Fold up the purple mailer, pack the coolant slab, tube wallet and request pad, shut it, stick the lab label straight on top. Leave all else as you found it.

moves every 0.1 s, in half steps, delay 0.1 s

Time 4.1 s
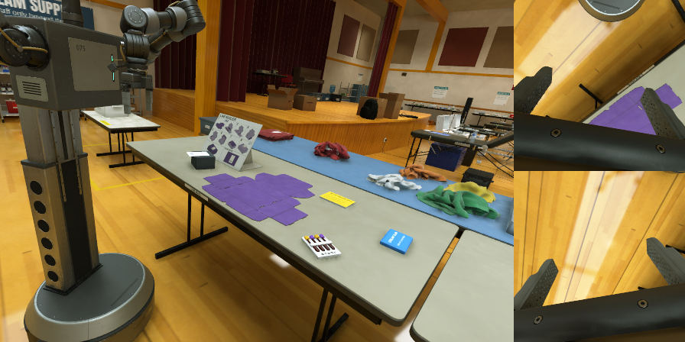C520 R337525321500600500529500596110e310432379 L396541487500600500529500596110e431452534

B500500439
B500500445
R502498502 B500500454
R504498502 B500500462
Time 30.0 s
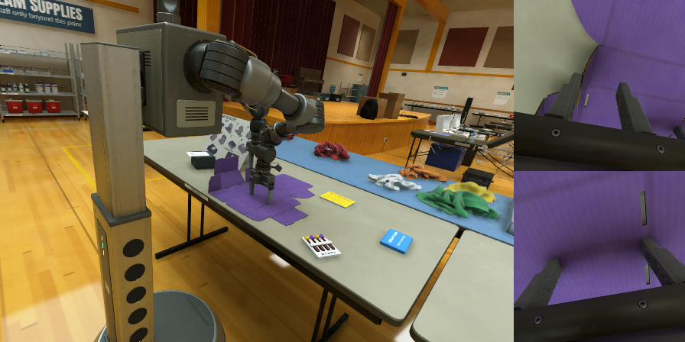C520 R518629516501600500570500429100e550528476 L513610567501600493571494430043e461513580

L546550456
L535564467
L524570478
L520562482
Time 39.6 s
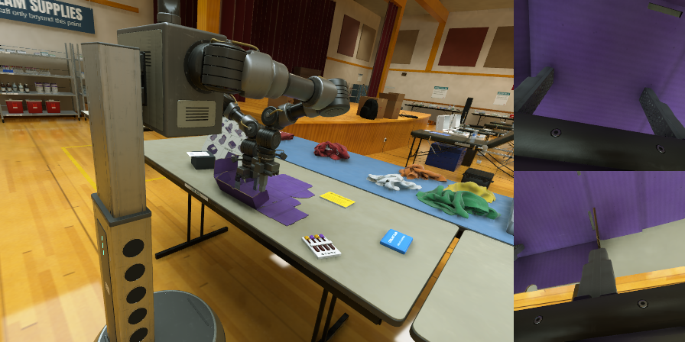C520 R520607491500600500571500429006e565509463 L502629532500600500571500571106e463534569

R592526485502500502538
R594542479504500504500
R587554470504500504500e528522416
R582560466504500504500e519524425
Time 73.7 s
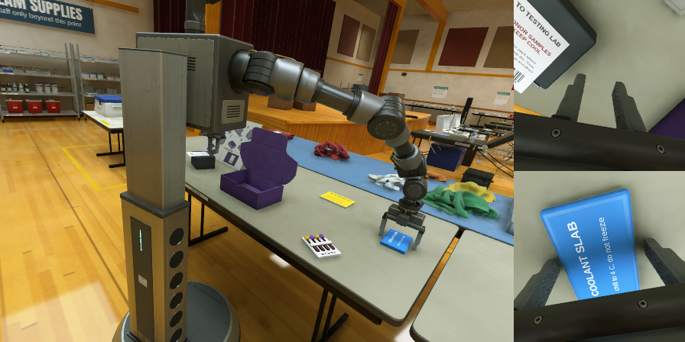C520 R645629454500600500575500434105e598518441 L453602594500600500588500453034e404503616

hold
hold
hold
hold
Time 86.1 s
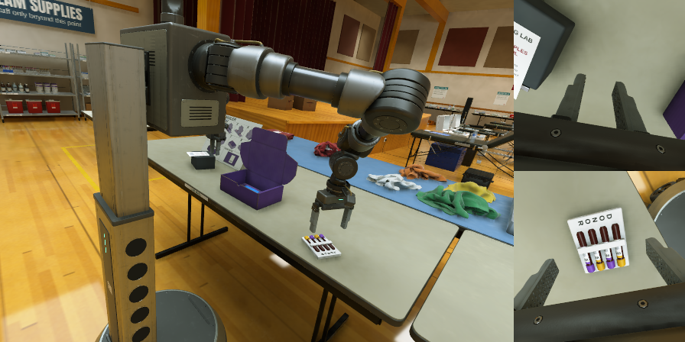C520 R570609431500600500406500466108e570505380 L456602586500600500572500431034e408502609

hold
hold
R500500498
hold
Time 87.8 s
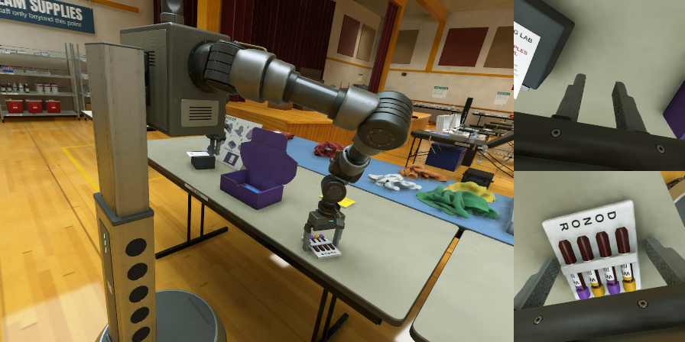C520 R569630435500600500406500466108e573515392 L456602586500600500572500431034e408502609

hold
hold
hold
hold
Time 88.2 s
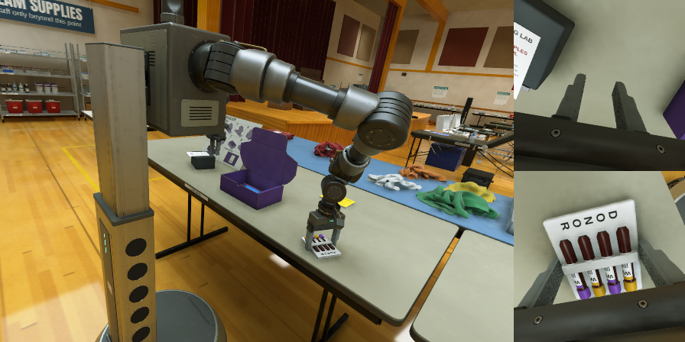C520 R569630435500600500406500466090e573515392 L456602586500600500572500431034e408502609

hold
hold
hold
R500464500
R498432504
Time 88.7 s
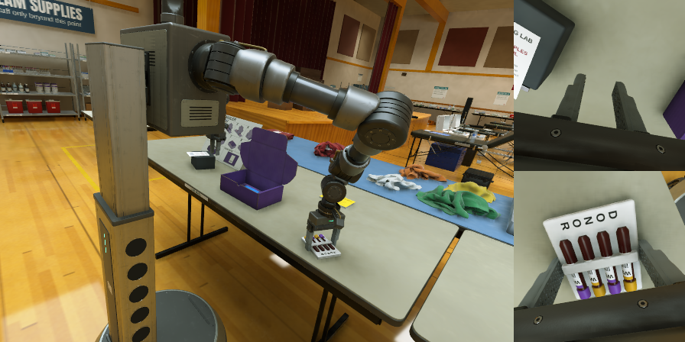C520 R569627435500600500406500466089e573514391 L456602586500600500572500431034e408502609

R486428521500498500500
R472442541500494500500
R455462568500490500500
R441478589500488500500e523498593
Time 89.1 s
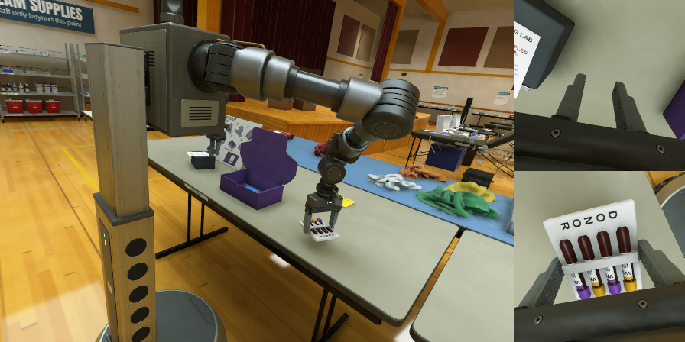C520 R565615441501600500407501463089e574509391 L455602586500600500572500431034e408502609

R434486598500486502500
R432488600500486502500
R430488600500486500500
R431488596500486500500e493504632
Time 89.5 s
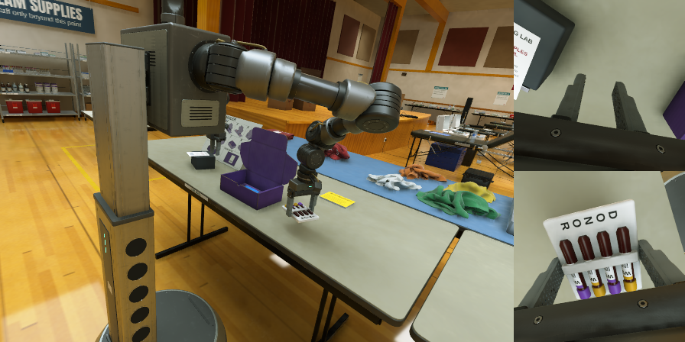C520 R549612465500600500412500453089e578511421 L456602586500600500572500431034e408502609

R430486598500486500500
R432486600500486500500
R432488598500486500500
R430488598500486500500
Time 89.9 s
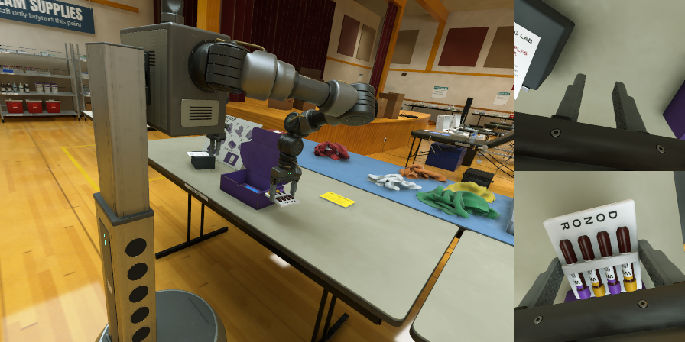C520 R536609484500600500416500445089e575511443 L456602586500600500572500431034e408502609

R430486598500486500500e448494618
R432486598502486500500e443490609
R432488598502486500500
R432488598500486500500
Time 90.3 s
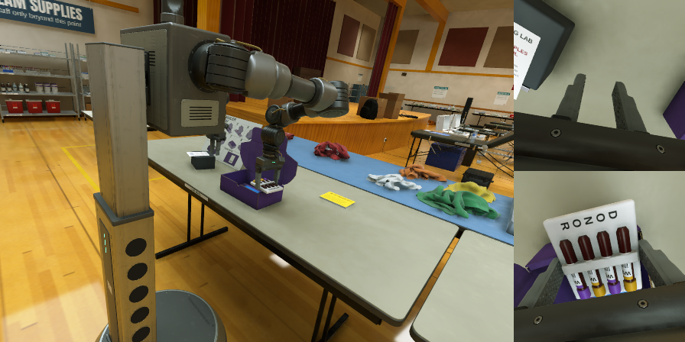C520 R519607508500600500424500436089e560511473 L456602586500600500572500431034e408502609

R432486598500486500500
R435486592502486500500
R458492558502492500500
hold
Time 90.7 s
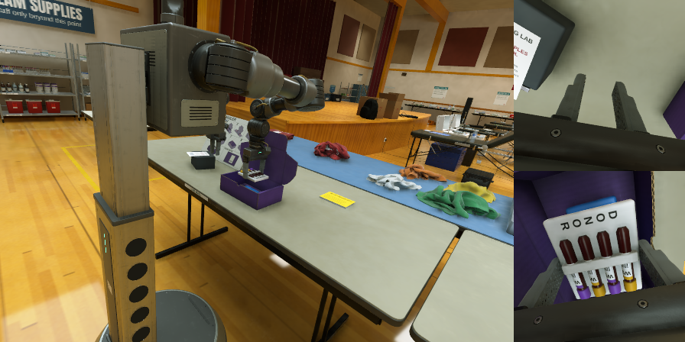C520 R506604526500600500430500429089e547510488 L455602586500600500572500431034e408502609

hold
hold
R502498498
hold
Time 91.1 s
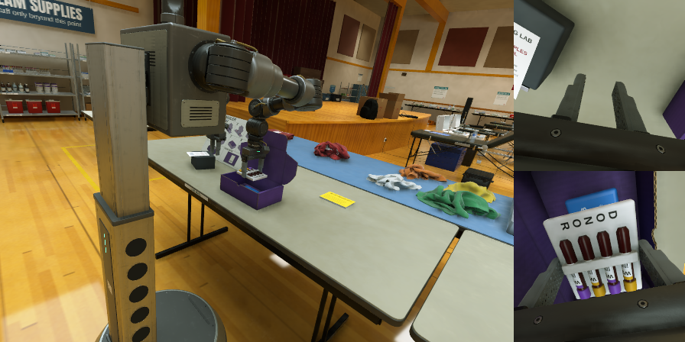C520 R507604525500600500430500429089e547510488 L456602586500600500572500431034e408502609

R498498502
R500498502
hold
hold
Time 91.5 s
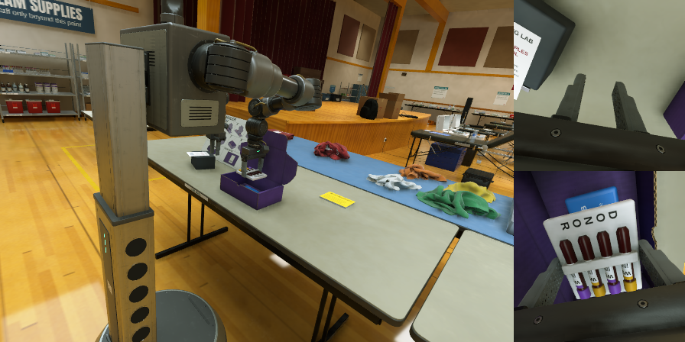C520 R506604526500600500430500429089e547510488 L456602586500600500572500431034e408502609

hold
hold
R498538500
R500574500e486546503
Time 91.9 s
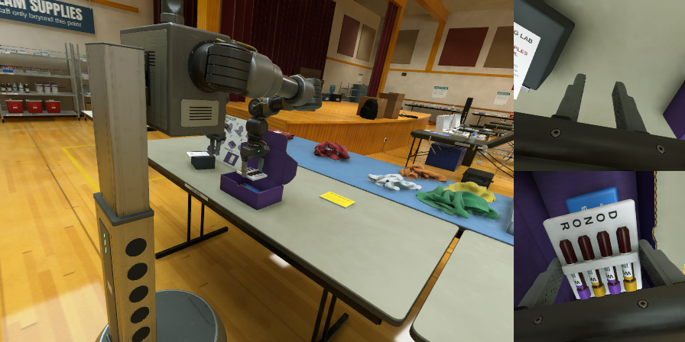C520 R507607526500600500430500429089e546512488 L455602586500600500572500431034e408502609

R500582500
R500570500
R498550498
R498530498500500500517
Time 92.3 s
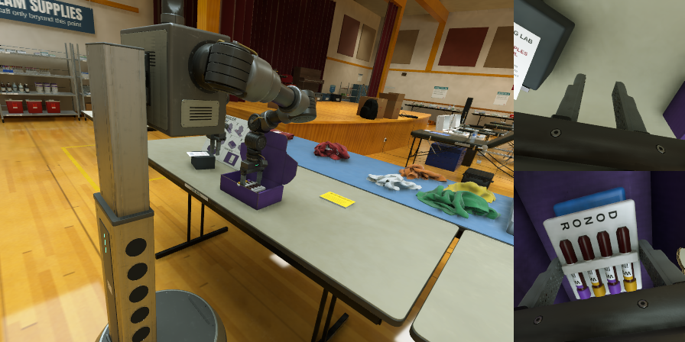C520 R507621526500600500430500429089e544521489 L456602586500600500572500431034e408502609

R500514500
R500508500
hold
hold
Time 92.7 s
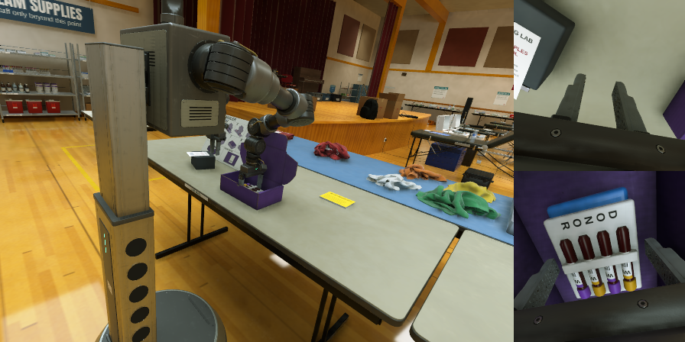C520 R506625526500600500430500429106e542524488 L456602586500600500572500431034e408502609

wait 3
R500500498
hold
R500502498
hold
hold
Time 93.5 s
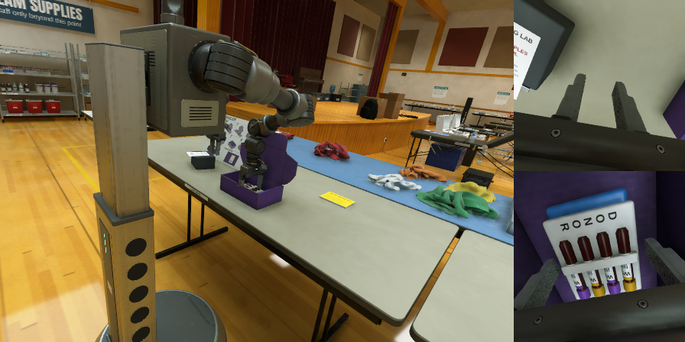C520 R506625526500600500430500429106e542524488 L456602586500600500572500431034e408502609

R500450500
R502404498500500500504
R513400485e533428491
R525420468500504500500e540436478
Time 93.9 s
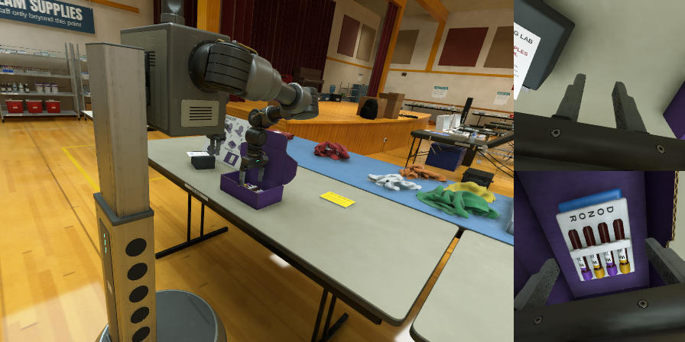C520 R508610525500600500429500429110e547514487 L456602586500600500572500431034e408502609

R548454442500508500500
R568484420500510500500
R579496409500512500500
R577498409498512502500
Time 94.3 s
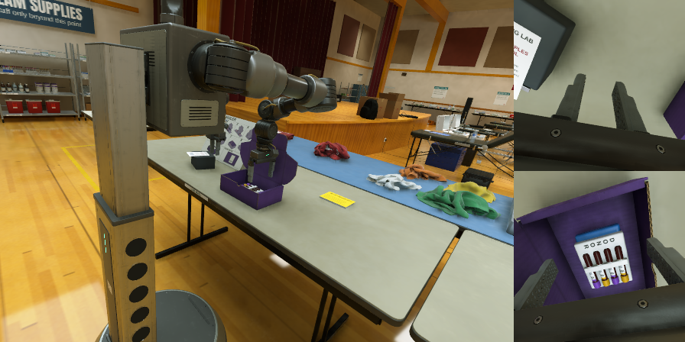C520 R520604510500600501424501434110e561509473 L456602586500600500572500431034e408502609

R577498411498512500500e560486403
R578496419500510500500
R585496436500510500500
R593498453498512500500
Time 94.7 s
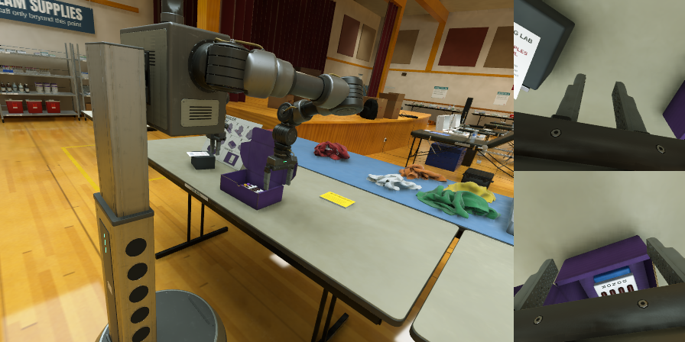C520 R538603492500600501419500441110e573506451 L455602586500600500572500431034e408502609

R601498476498512500500
R609498494500512500500
R614498507500512500500
R615496511500512500500e505488486
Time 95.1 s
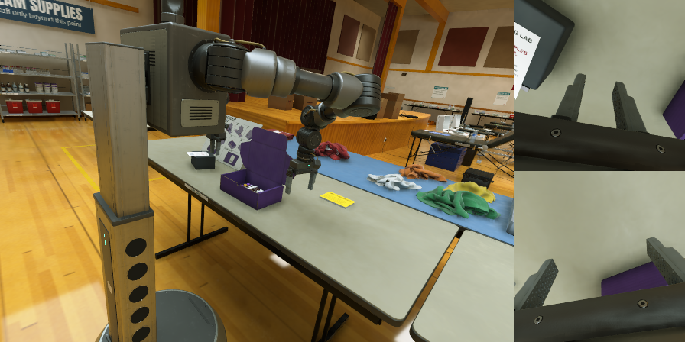C520 R561603490500600500414500449110e576504439 L456602586500600500572500431034e408502609

R615496513500512498500e502488500
R607496512500510498500e498492504
R568498507e497494506
R522500502500502498500
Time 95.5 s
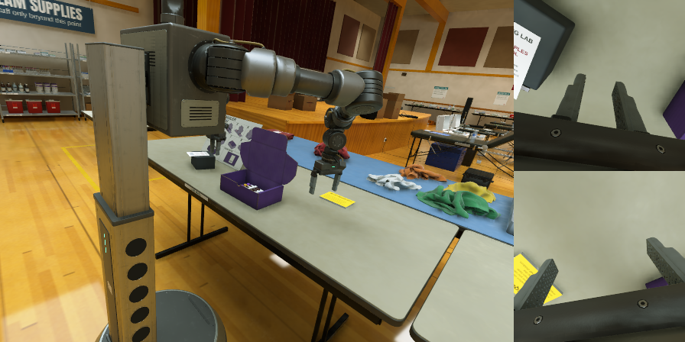C520 R582602492499600500411500454110e576502439 L456602586500600500572500431034e408502609

hold
hold
hold
hold
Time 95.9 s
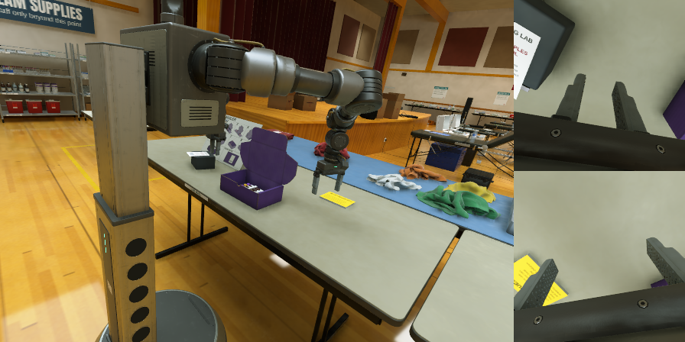C520 R582602492500600500411500455110e576502440 L455602586500600500572500431034e408502609

R500502500
hold
hold
hold
B502500505
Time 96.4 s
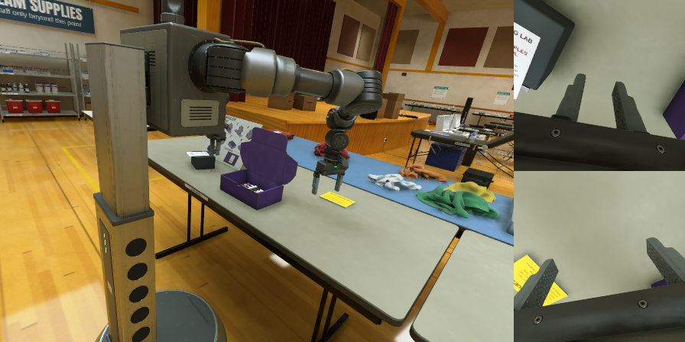C520 R582602492500600500411500455110e576502440 L456602586500600500572500431034e408502609

B507500519
R500500504 B514500535
L497504506 B520501546
R497502510 B522501550
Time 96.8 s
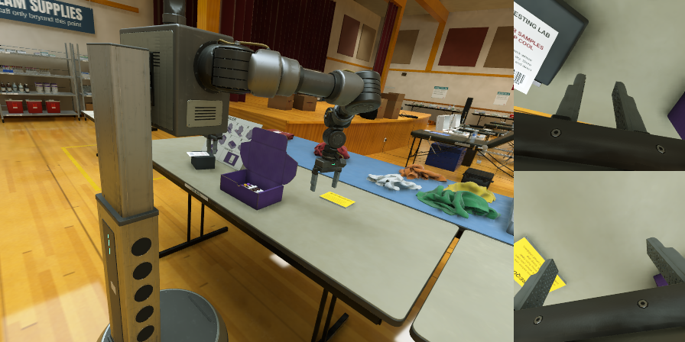C520 R582602504500600501414501449110e579502452 L449602589500600500577500436034e400502609

B521501545
R500500496 B517500535
B510500521
R503498490 B504500511
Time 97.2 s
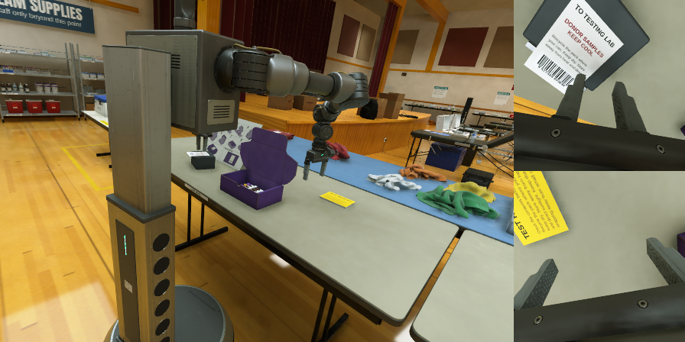C520 R578603536501600500423500436110e584502484 L434603600500600500586500448034e383502611

L503496494 B505500517
L500498498 B509500531
B511500535
B508500523
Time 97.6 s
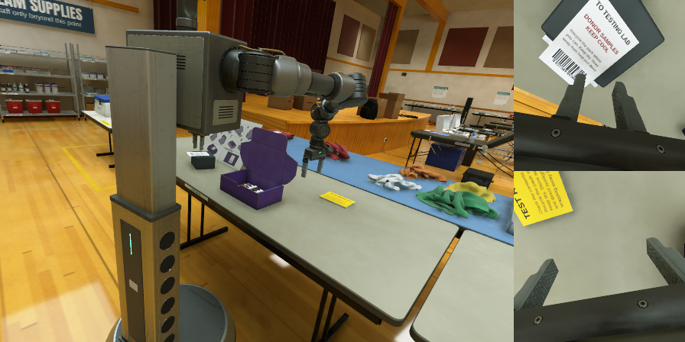C520 R576602547500600501427501431110e584502498 L427602600500600500589500454034e374502609

hold
hold
hold
hold
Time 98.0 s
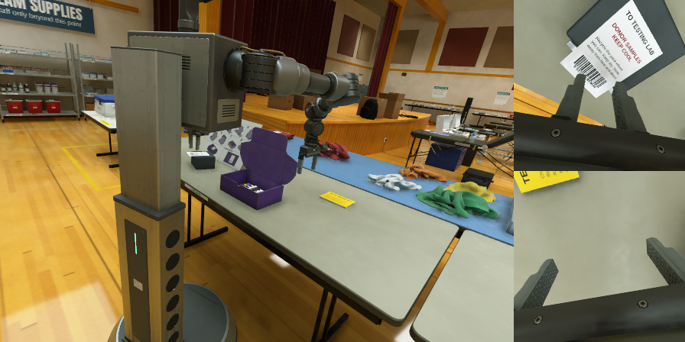C520 R574602552500600500429500430110e584502500 L425602602500600500590500456034e373502609

hold
hold
hold
hold
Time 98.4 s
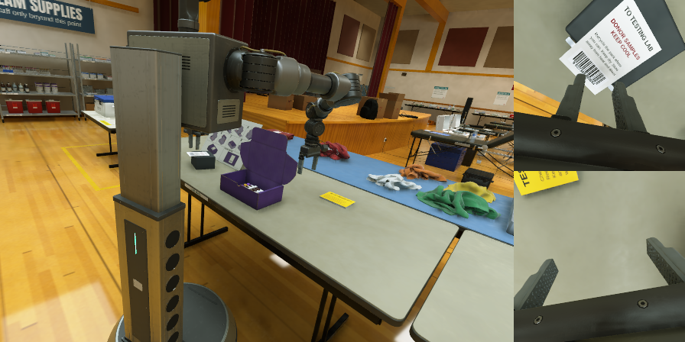C520 R574602553501600500429500429110e584502501 L424603603500600500590500456034e372502609

hold
hold
R540506484
R580512463
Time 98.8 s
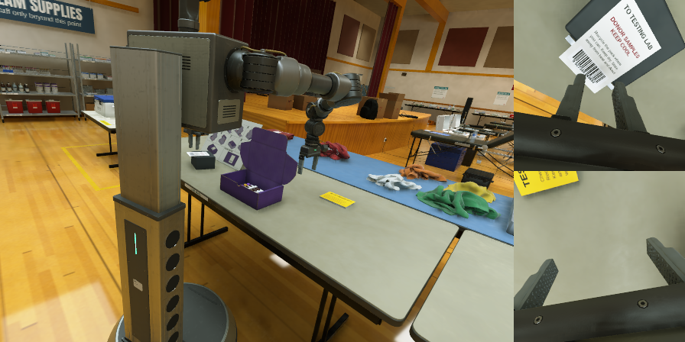C520 R574602552500600500429501429110e584502500 L424602602500600500590500456034e372502609

R599516451
R599514451
R597514453
R597514455e513502473
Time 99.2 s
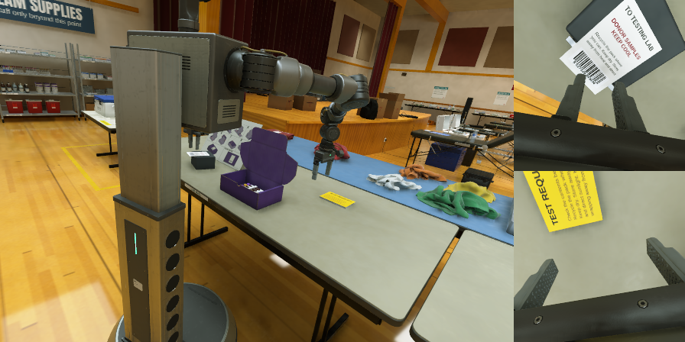C520 R596606542500600500429500429110e590504489 L424602602500600500590500456034e372502609

R595512457
R590510460
R557508473
hold
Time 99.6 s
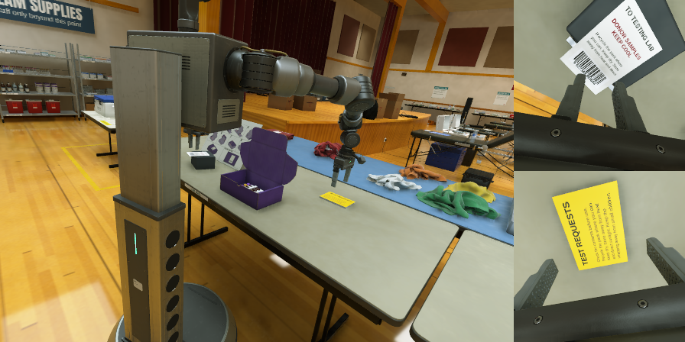C520 R615608533500600500429500429110e591506486 L424602602500600500590500456034e372502609

hold
hold
hold
R500500500
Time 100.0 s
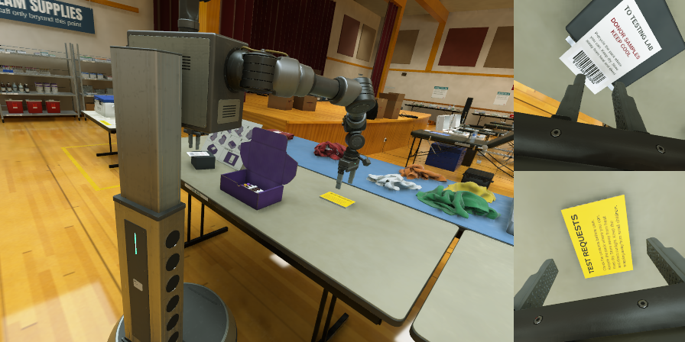C520 R616608533500600500429500429110e591506486 L424602602500600500590500456034e372502609

R495524506
R482562518
R480582522
R489580515
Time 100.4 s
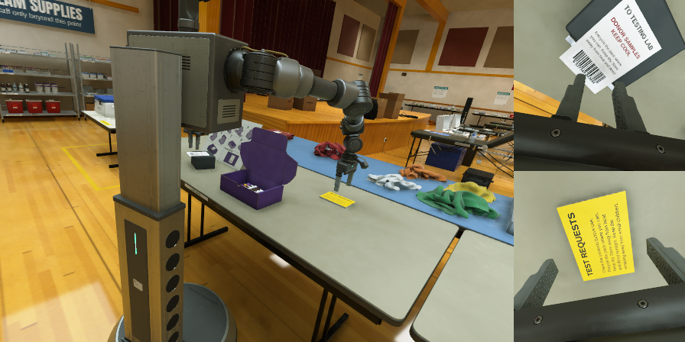C520 R614615534500600500429500429110e589510489 L424602602500600500590500456034e372502609

R496564504500500500500
R500542498
R500522498
R500510500
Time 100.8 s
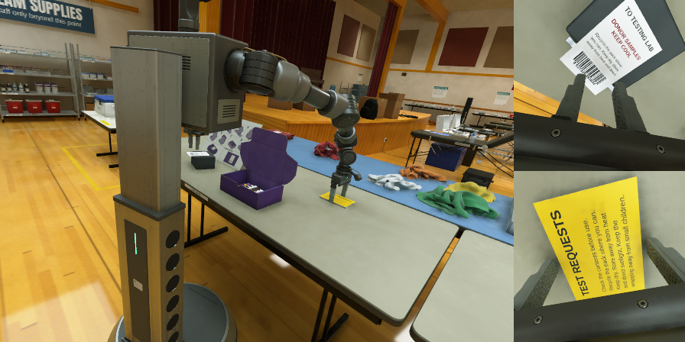C520 R613629536500600500429500429110e584522495 L424602602500600500590500456034e372502609

hold
hold
hold
R500500500500500500478
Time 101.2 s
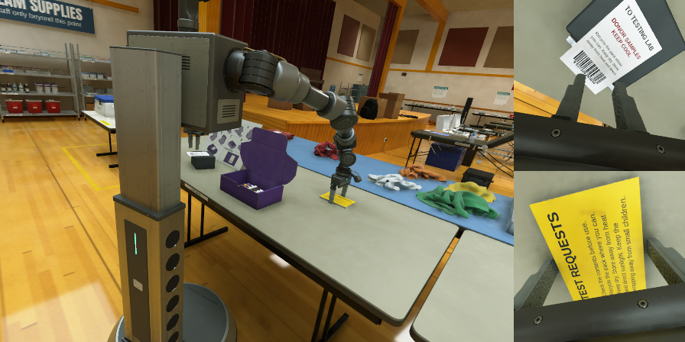C520 R613630536500600500429500429110e583523495 L424602602500600500590500456034e372502609

hold
hold
hold
hold
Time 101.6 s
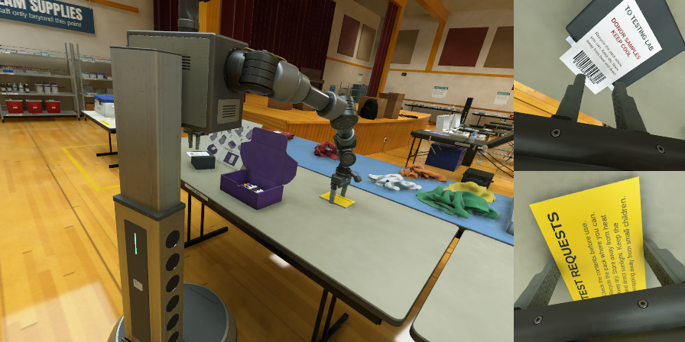C520 R613630536500600500429500429099e583523495 L424602602500600500590500456034e372502609

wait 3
R500470500
R498440500
R492428503500498500500
R477432506500494502500e518442482
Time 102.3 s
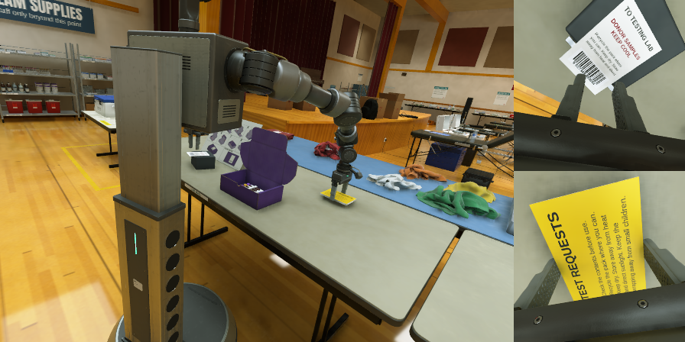C520 R613624536500600500429500429099e586517493 L424602602500600500590500456034e372502609

R457434512500480502500e515440487
R436438518500466500500e513448493
R424440521500460500500e508450501
R426446519500464500500
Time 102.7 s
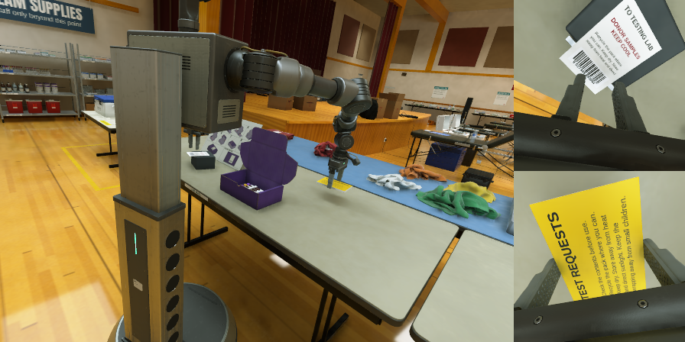C520 R602608539500600500443501418099e590503489 L424602602500600500590500456034e372502609

R453468512500478500500
R482490504498492502500
hold
hold
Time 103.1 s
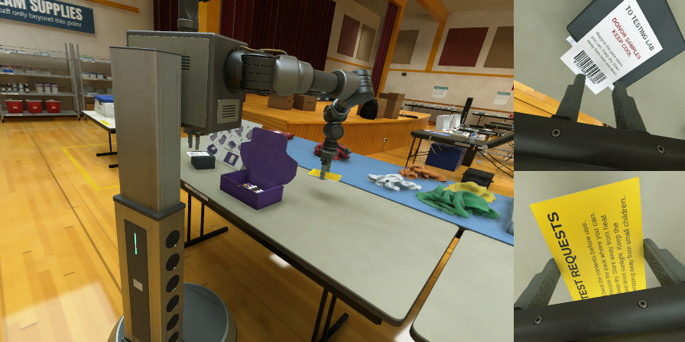C520 R593602541500600500455500411099e590499490 L424602602500600500590500456034e372502609

hold
R500498500
B498500496
B493500483
